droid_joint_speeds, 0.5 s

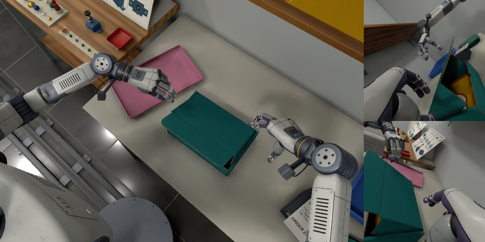R joints 48 64 -47 90 113 -64 -41, 539 -294 1008, -8 28 -96, 57 80 19, 96, tips 15 -10 123, 24 104 125, 6 104 125, -10 40 66, -21 39 60. L joints 26 33 -34 99 100 -49 -65, 523 39 963, 22 -58 -78, -12 78 -61, 36, tips 15 -21 125, 24 -71 125, 6 -72 125, -10 -41 66, -21 -39 59. Torso joints 752. Base. Camera 224 -277 1760, 29 26 -92, 56 -83 -6

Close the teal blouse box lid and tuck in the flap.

[0.47, -0.17, -0.18, -0.18, -0.10, -0.39, 0.86, 0.00, 0.000, 0.000, 0.000, 0.000, 0.000, 0.000, 0.000, 0.000, 0.000, 0.000, 0.000, 0.000, 0.000, 0.000, 0.000, -0.49, -0.29, 0.43, -0.03, 0.62, -0.15, -0.92, 0.64, 0.000, 0.003, 0.001, 0.000, -0.004, 0.001, 0.000, -0.002, 0.001, 0.000, 0.002, 0.001, 0.000, 0.000, 0.000, 0.000, 0.000, 0.000, 0.000]
